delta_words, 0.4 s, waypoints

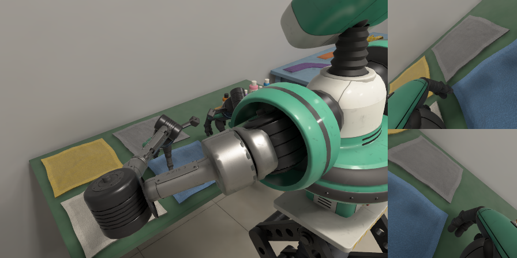R 60 600 907, 0 100 1, -57 0 82, 60, tips 15 9 125, 24 84 126, 6 84 125, -10 40 66, -22 39 60. L -133 602 766, 1 100 0, 57 0 -82, 96, tips 15 12 123, 24 -106 124, 6 -106 125, -10 -40 66, -21 -39 60. Base. Camera 694, -2 53 85, 100 4 0

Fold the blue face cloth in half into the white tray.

R right 2 away 2 tipaway 0t500500500i499501500m500500500r500500500l500500500 L right 2 up 1 away 2 tipaway 0 close 1t500501500i500499501m500501500r500500500l500500500 B500509500
